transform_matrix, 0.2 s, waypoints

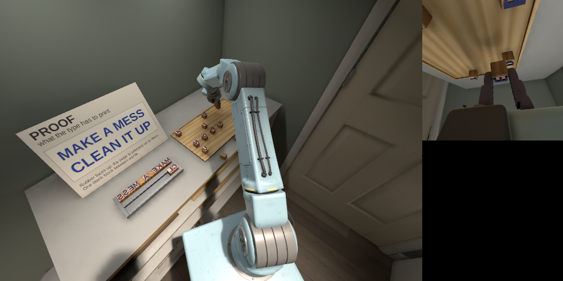R 727 -117 88, 22 -36 -91, 85 53 0, 25. Head -18 49. Camera 14 160 645, 63 -21 -75, -31 -95 0
matrix: -0.480 0.849 0.224 0.727 0.769 0.529 -0.358 -0.117 -0.422 0.000 -0.907 0.088; gripper: 0.025
head: -0.320 0.851

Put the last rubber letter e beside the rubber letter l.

matrix: -0.487 0.845 0.219 0.646 0.768 0.534 -0.354 -0.035 -0.416 -0.004 -0.909 0.089; gripper: 0.000
head: -0.316 0.851
